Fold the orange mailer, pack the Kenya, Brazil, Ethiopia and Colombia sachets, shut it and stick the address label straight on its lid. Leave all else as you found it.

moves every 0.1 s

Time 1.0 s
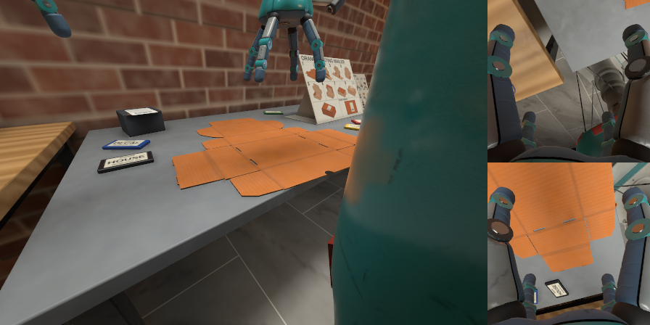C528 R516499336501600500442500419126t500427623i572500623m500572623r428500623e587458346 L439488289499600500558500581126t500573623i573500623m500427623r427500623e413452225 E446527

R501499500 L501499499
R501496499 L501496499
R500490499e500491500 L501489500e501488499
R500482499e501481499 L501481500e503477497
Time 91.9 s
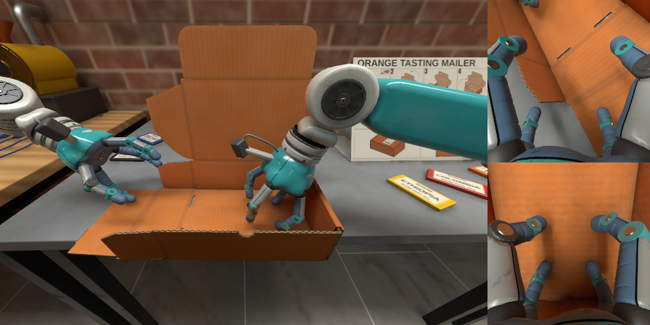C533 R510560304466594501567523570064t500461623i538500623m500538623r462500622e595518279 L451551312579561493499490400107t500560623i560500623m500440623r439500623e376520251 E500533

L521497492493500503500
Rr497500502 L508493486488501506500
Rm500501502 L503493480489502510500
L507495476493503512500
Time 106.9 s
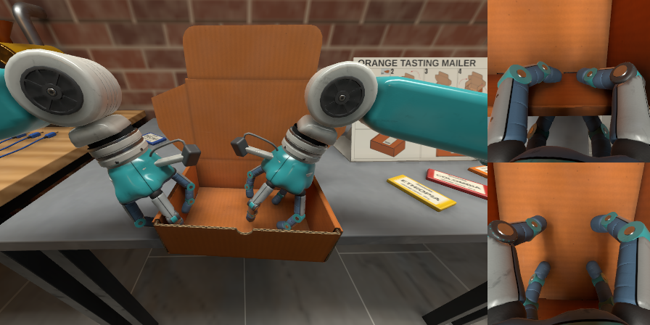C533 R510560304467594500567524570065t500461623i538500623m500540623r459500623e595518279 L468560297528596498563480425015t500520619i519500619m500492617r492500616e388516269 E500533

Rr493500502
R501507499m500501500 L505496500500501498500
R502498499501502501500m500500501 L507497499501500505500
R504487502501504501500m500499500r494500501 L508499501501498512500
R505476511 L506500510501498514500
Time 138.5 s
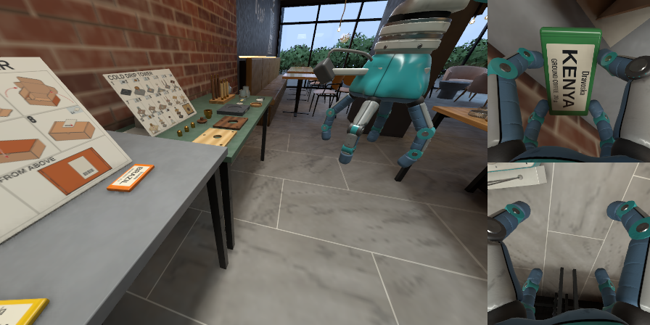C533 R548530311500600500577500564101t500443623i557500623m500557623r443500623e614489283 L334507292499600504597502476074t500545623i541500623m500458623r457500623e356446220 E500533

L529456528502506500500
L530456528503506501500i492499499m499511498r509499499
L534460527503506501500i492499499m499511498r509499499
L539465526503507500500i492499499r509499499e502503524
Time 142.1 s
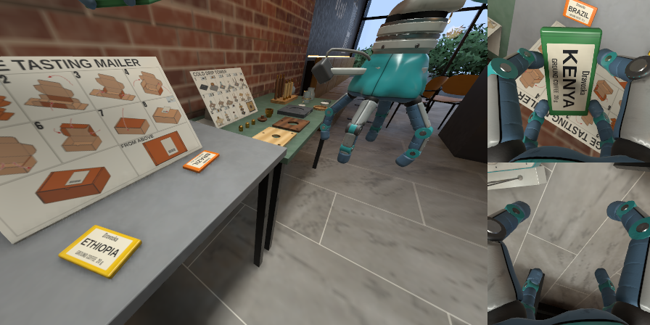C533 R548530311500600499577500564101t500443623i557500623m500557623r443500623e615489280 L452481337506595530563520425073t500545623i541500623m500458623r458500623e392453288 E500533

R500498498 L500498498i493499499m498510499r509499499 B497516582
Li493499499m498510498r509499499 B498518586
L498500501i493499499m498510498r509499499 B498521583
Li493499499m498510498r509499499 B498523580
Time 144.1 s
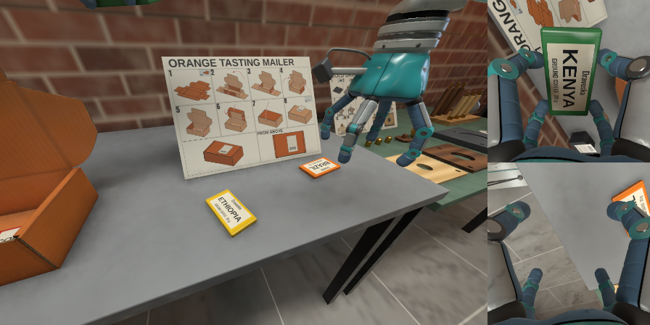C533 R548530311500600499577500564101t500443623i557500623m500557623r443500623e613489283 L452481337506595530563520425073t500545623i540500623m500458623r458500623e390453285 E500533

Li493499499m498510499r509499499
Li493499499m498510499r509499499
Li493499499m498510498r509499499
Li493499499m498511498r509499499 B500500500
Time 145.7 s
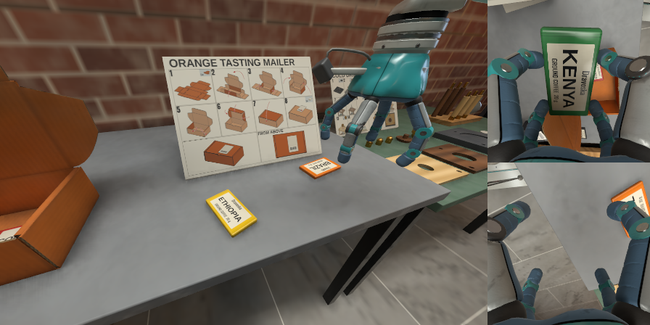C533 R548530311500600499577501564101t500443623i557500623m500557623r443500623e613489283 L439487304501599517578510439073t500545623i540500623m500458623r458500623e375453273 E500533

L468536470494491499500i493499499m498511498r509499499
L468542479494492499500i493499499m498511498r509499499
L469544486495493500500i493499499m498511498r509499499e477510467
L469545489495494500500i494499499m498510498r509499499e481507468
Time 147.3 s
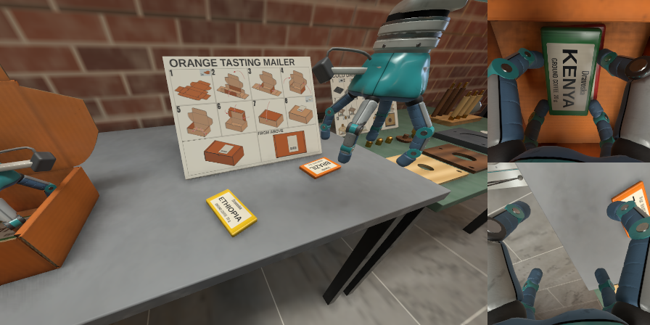C533 R548530311500600499577500564101t500443623i557500623m500557623r443500623e613489283 L405560292500600500591500458073t500545623i541500623m500458623r458500623e357478247 E500533

L500504500i493499499m497511499r509499499
Li494499499m497511498r509499499
Li494499499m497511498r509499499
Lt500496500i494499499m498510498r509499499
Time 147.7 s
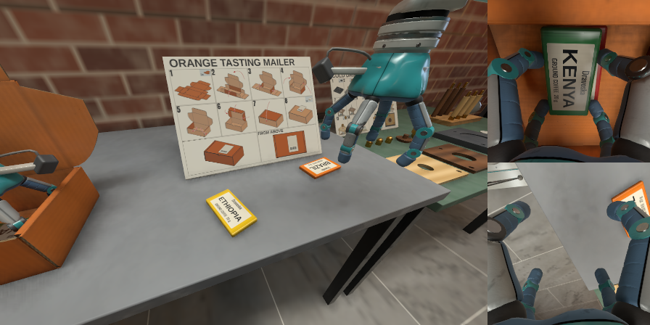C533 R548530311500600499577500564101t500443623i557500623m500557623r443500623e613489283 L405561293500600500591500458073t500545623i541500623m500458623r458500623e357478247 E500533

R499499511500493500500 L500499499t500498500i497500500m499505500r504500500
R498499530500482500500 L500498499t500501500i500500501m500499500r499500500
R497501541500475500500 Lt500502500i502500500m500498500r498500500
R497503543500474500500 L500497500t500503500i503500500m500498500r497500500
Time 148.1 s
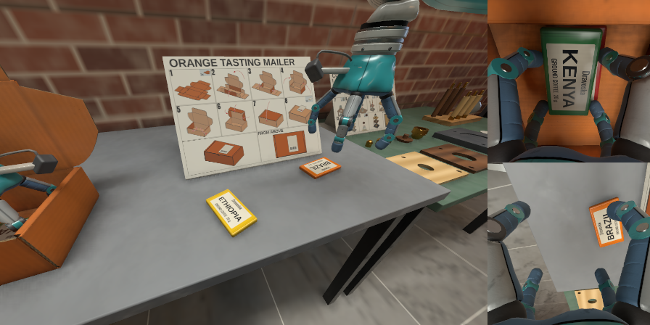C533 R547531325500600499556501583101t500443623i557500623m500557623r443500623e609488286 L405560292500600500591500458077t500547623i542500624m500456623r456500623e357478247 E500533

R498506543501474500500 L500485498t500504500i504500500m500497500r497500500
R498508542501474500500 L501467495t500508500i511500500m500491500r491500500
R498507530501480499500e486499506 L502455493t500512500i515500499m500486500r486500500e497471492
R499502512e491499504 L503452493t500507500i511500499m500489500r489500500
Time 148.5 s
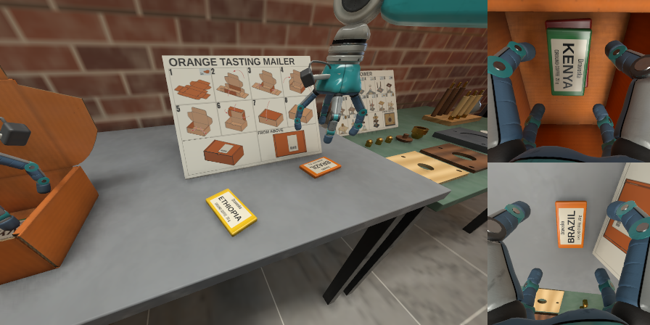C533 R546533340500600500527500596101t500443623i557500623m500557623r443500623e599486291 L406545291500600500591500459098t500557623i554500624m500445624r445500623e356470244 E500533

R500499502501498500500e499499500 L510452494500503500500t500502500m500495500r495500500
L521454497500508500500i501500500
L533460500499514500500r501500500
L544466504500519500500
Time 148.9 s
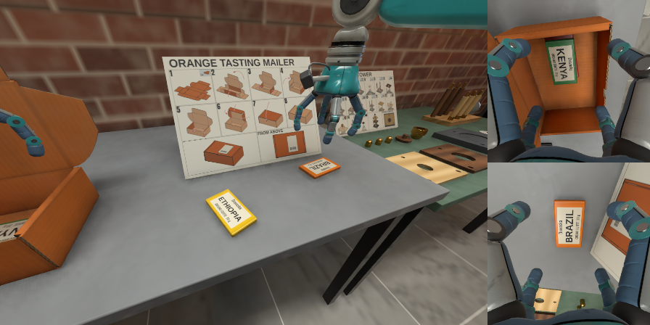C533 R546534341500600500527500596101t500443623i557500623m500557623r443500623e599486292 L417527290500600500583500445101t500557623i557500623m500443623r443500623e357464248 E500533

L550470505500521500500
L552470505500521500500
L552469506500521500500
L551470505500522500500
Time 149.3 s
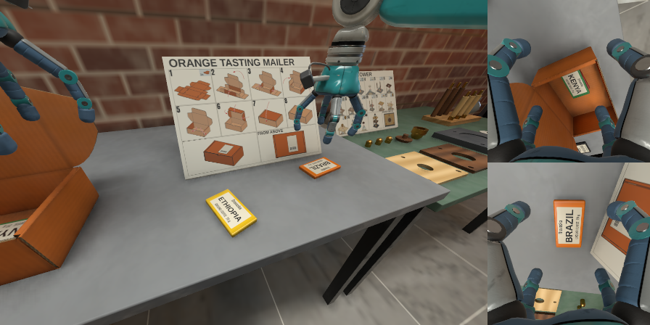C533 R546534341500600500527500596101t500443623i557500623m500557623r443500623e599486292 L440514293500600500561500421101t500557623i557500623m500443623r443500623e369466269 E500533

L552472505500522500500
L553473505500522500500
L555480505500523500500
L556490506500524500500
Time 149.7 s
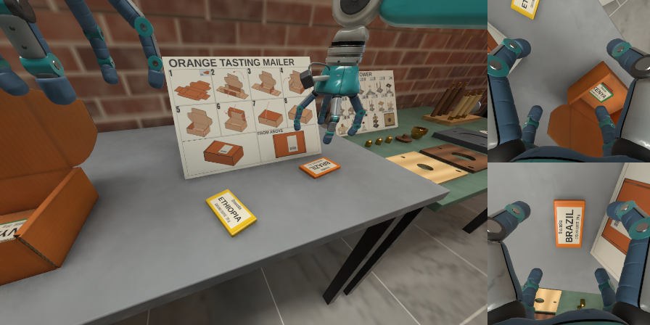C533 R546534341500600500527500596101t500443623i557500623m500557623r443500623e599486292 L464505296499600500530500405101t500557623i557500623m500443623r443500623e390464287 E500533

L556502506500523499500
L554515505500522499500
L552526505501522499500
L550531505501521499500
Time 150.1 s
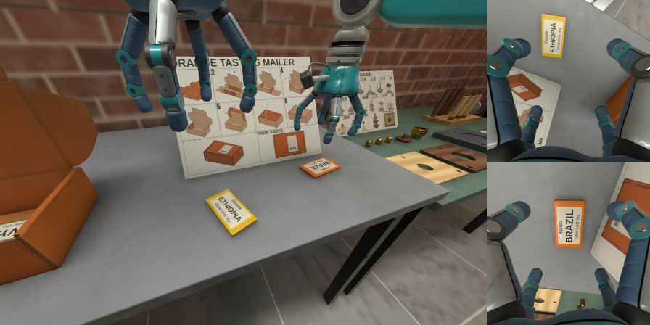C533 R546534341500600500527500596101t500443623i557500623m500557623r443500623e599486292 L488513300500600500496500400101t500557623i557500623m500443623r443500623e414468297 E500533

L534523503500514500500
L514510500500506500500
L502501499
hold
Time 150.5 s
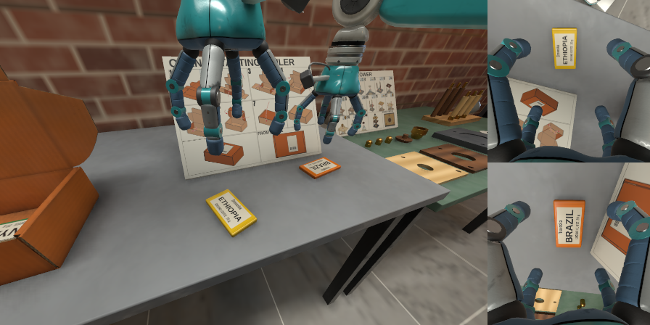C533 R546534341500600500527500596101t500443623i557500623m500557623r443500623e599486292 L494518300499600500487500401101t500557623i557500623m500443623r443500623e423472298 E500533

hold
hold
hold
L499498499
hold
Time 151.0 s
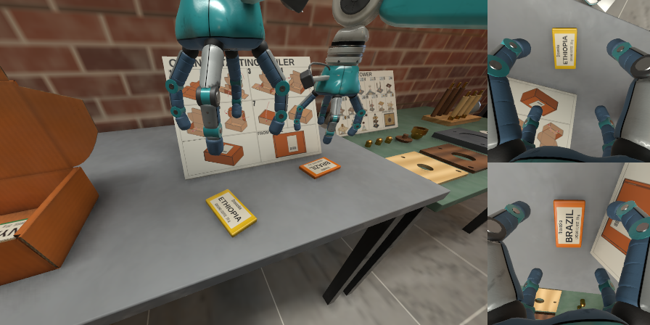C533 R546534341500600500527500596101t500443623i557500623m500557623r443500623e599486292 L494518300500600500487500401101t500557623i557500623m500443623r443500623e422472298 E500533

R499498499
hold
hold
Le498494500
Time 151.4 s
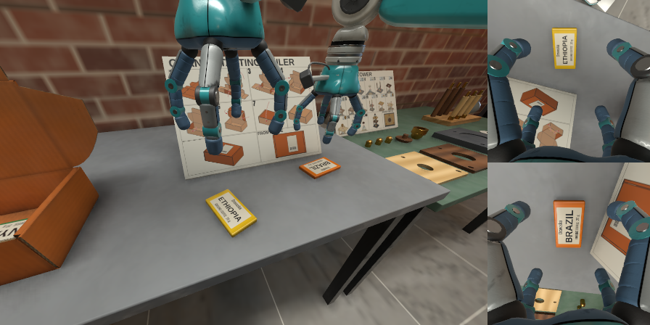C533 R546534341500600500527500596101t500443623i557500623m500557623r443500623e599486292 L494518300500600500487500401101t500557623i557500623m500443623r443500623e422472298 E500533

Le499481500
Le498469499
Le499463497
Le503464496
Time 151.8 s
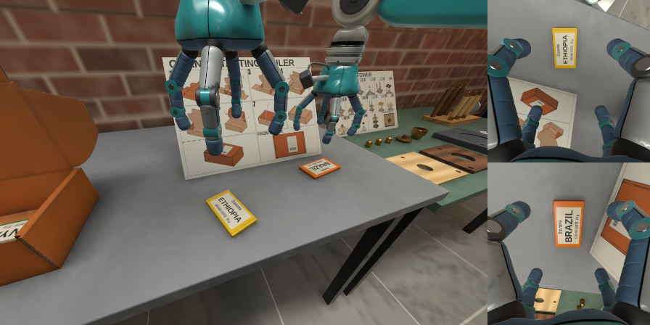C533 R546534341500600500527500596101t500443623i557500623m500557623r443500623e599486292 L494518300500600500487500401101t500557623i557500623m500443623r443500623e422459298 E500533

L500500498e504465494
Le506465493
Le506474494
hold
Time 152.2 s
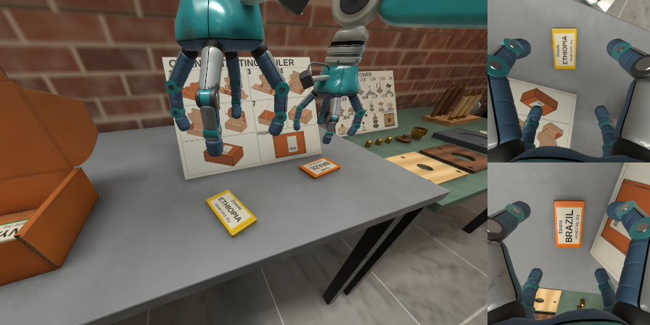C533 R546534341500600500527500596101t500443623i557500623m500557623r443500623e599486292 L494518300500600500487500401101t500557623i557500623m500443623r443500623e424446295 E500533

hold
hold
hold
hold
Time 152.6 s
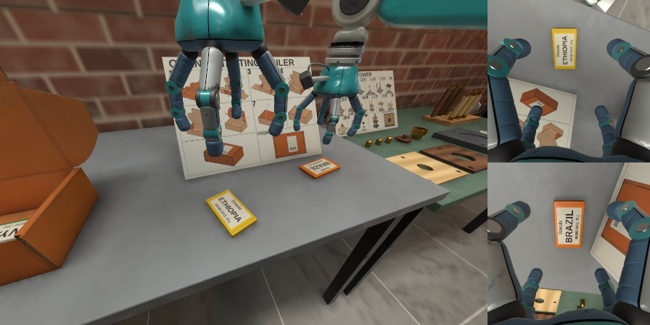C533 R546534341500600500527500596101t500443623i557500623m500557623r443500623e599486292 L494518300500600500487500401101t500557623i557500623m500443623r443500623e425445295 E500533

R506513502 L498520503
R511527505500501500500 L496541508e502523506
R513533506 L496549510e503527506
R512531505 L496548509
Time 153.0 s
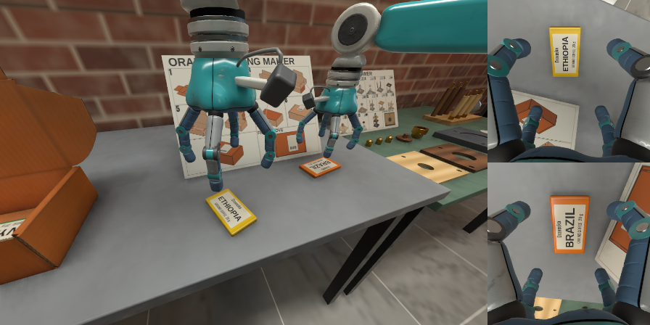C533 R550545343500600500528500596101t500443623i557500623m500557623r443500623e599490290 L492535304500600500487500401101t500557623i557500623m500443623r443500623e426453297 E500533

R510530504 L496548508
R508531503500501500500 L496548508
R506529502 L497548507
R503525501 L498545504e508529501
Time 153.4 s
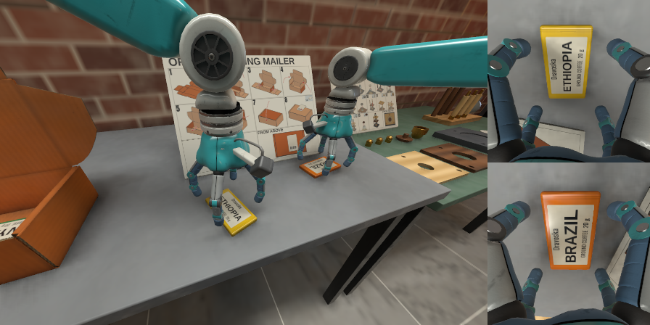C533 R553558345500600500529500596101t500443623i557500623m500557623r443500623e598497289 L491557307499600500487500401101t500557623i557500623m500443623r443500623e427467298 E500533

R501518499 L499533501
R500511499 L500519500
R500505499 L500508499
Lm500501500
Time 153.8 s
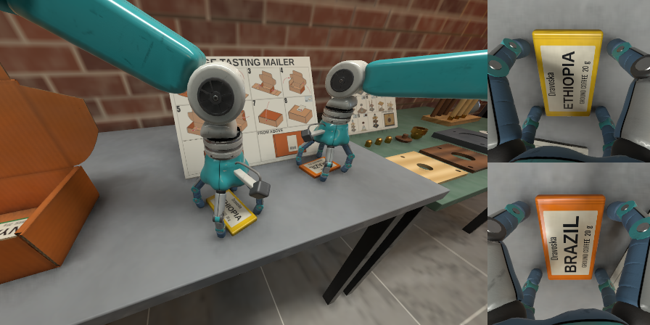C533 R553562345500600501529499596101t500443623i557500623m500557623r442500623e597499289 L491564308500600501487501401101t500557623i557500623m500442623r442500623e430473299 E500533

L499505499
hold
Rt500503500i495500500m500495500r506500500 Lt500496500i496500500m500505500r506500501
R501502499t500504500i494500500 L499502499t500495500i495500500
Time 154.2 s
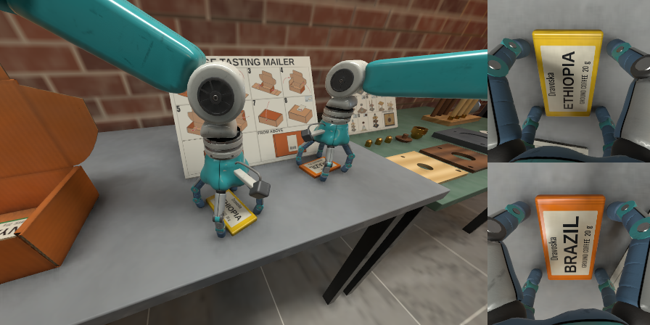C533 R553562345500600501529499596099t500444623i556500623m500556623r443500622e597499289 L491563308500600501487501401099t500556623i557500623m500443623r442500623e429473299 E500533

R501499499m500494500 L499499499m500506500
Rt500504501i493500501m500494501r507500501 L499498499i494500500m500506500
R500498498i493500501m500494501r506500501 Li494500500m500506500r506500500
Rt500502500m500494500r506500500 Lt500499500i494500500m500506500
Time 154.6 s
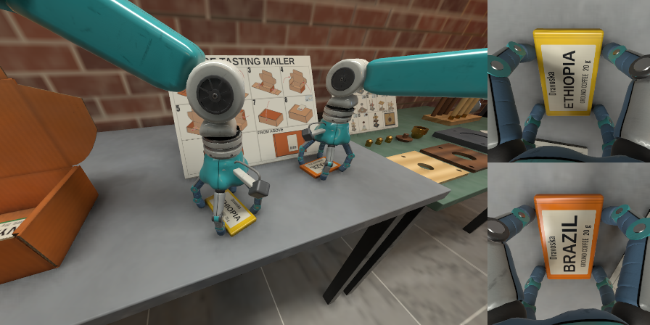C533 R553561345500600500529500596089t500448624i550500623m500550623r450500623e598499288 L490563308499600500487500401089t500552623i550500623m500450623r447500623e429473299 E500533

R500499499t500502500i495500500m500495500r505500500 Lt500503500i494500500m500506500r505500500
Rt500503500i495500500m500501500r499500500 L500499499i495500500m500506500r506500500
Rt500503500m500501500r499500500 Lt500503500i495500500m500506500
Rt500500499i499500500 Li495500500m500501500r501500500
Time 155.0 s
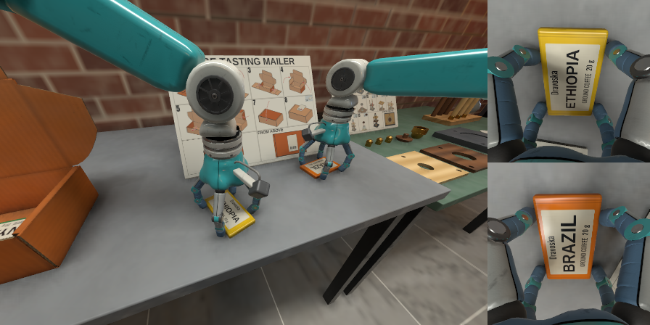C533 R553561345500600500529500596086t500450623i548500623m500550623r450500623e598499288 L490563308500600500487500401088t500555623i545500623m500454623r449500623e429473299 E500533

Rt500502500i495500500m500493500r507500500 Li495500500
Rt500506500i489500499m500487499r513500499 Lt500496500i499500500m500502500r502500500
Rt500510500i484500499m500483499r516500499 Lt500491500i494500500m500508500r509500500
Rm500486499 Lt500488500i488500499m500514499r515500500
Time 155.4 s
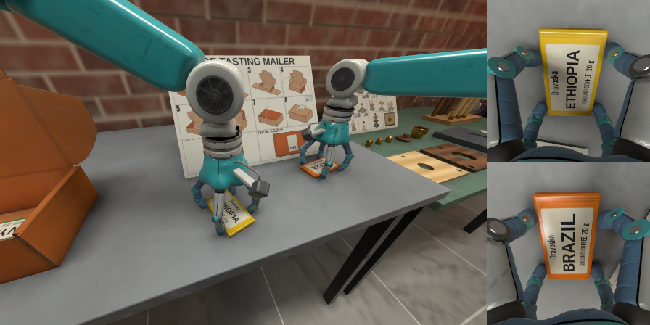C533 R553561345500600500529500596079t500453623i544500623m500545623r454500623e598499288 L490563308500600500487500401084t500552623i543500623m500455623r451500623e429473299 E500533

Ri488500499 Lt500488499i485500497m500517498r517500499
Li485500497
R500498499 L500498499m500513498
R500490499 L500490499t500494500m500510499
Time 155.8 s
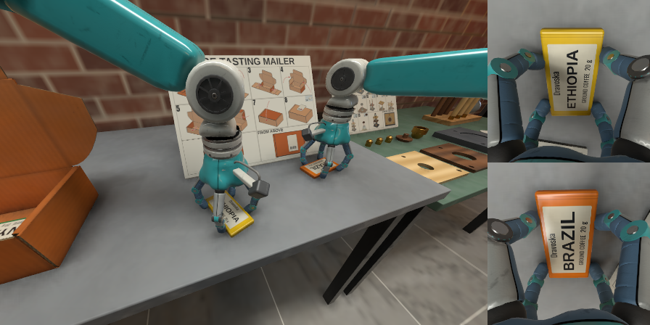C533 R553561345500600500529500596075t500455623i541500623m500543623r457500623e598499288 L490563307499600500487500401072t500547623i539500622m500461622r454500623e429473298 E500533

R500479499 L500479499t500494500r515500498
R500467500e505482503 L500468499
R500460500 L500460499i491500499r512500499
R500457500 L500458500
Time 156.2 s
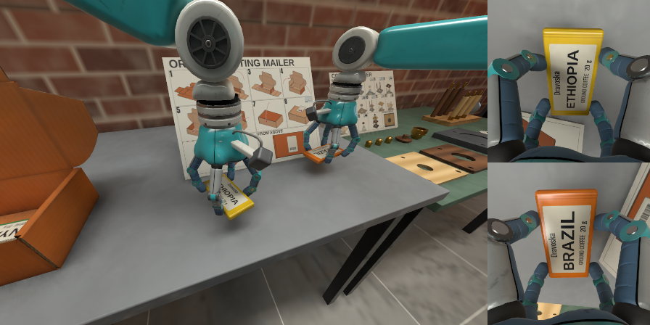C533 R553548345500600500529500596074t500455623i541500623m500542623r457500623e600493289 L490549307500600500487500401072t500547623i537500622m500461623r456500623e427466298 E500533

R501457500 L500457499
R500457500 L500456499e493472496
R500459499 L500460499e496475496
R500475499 L500475499e496485497
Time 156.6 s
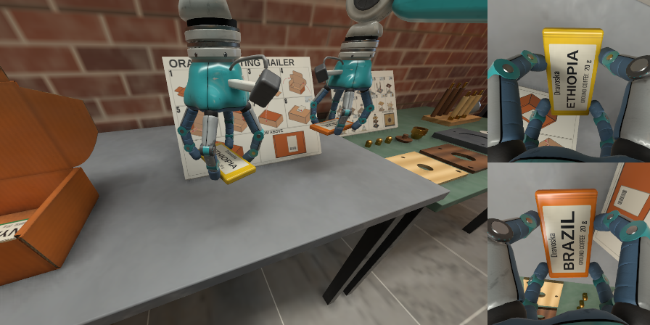C533 R554532345500600500528500596074t500455623i541500623m500542623r457500623e601485291 L490533307500600500487500401072t500546623i537500622m500461623r456500623e424454297 E500533

R500491500
R500499499
hold
R499498495r510499498
